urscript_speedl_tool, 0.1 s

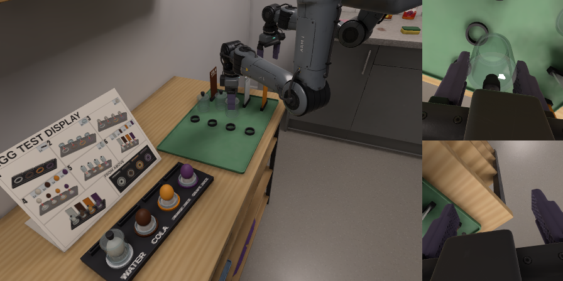R 254 528 1273, 0 100 0, 81 0 58, 94. L 59 566 943, 0 100 1, 13 -1 99, 57. Base. Camera 680, -3 63 78, 100 4 0

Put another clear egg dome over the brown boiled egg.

speedl(in_tool([0.000, 0.000, 0.000, 0.00, 0.00, 0.00]), a=5) # right
rq_move(0) # right
speedl(in_tool([0.087, -0.208, -0.045, -0.03, -0.01, -0.35]), a=5) # left
rq_move(119) # left
set_base([0.000, 0.000, 0.00])
